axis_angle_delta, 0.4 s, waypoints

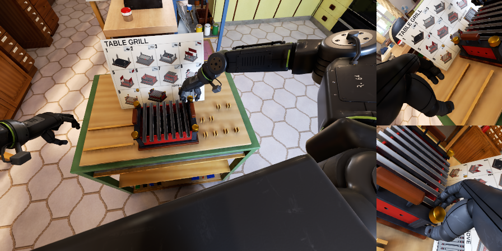R 520 -161 127, 0 -1 -100, 37 93 -1, 36, tips 12 15 104, 20 63 105, 6 64 105, -8 34 54, -19 33 48. L 433 258 214, 9 -6 -99, -81 58 -10, 40, tips 13 -13 104, 20 -66 105, 5 -66 105, -9 -34 55, -18 -32 50. Base. Head -18 59. Camera 117 -20 627, 48 -16 -86, -31 -95 0

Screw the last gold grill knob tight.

right position: -0.1 0.1 0.1; rotation: 0.03 0.00 1.00 30.8; gripper: 3.6; thumb: 0.0 0.0 0.0; index: 0.1 0.0 0.0; middle: 0.0 0.0 0.0; ring: 0.0 0.0 0.1; little: 0.1 0.0 0.1
left position: 0.0 0.0 0.0; gripper: 4.0; thumb: 0.0 0.0 0.0; index: 0.0 0.0 0.0; middle: 0.0 0.0 0.0; little: 0.0 0.0 0.0
base: 0.0 0.0 0.0
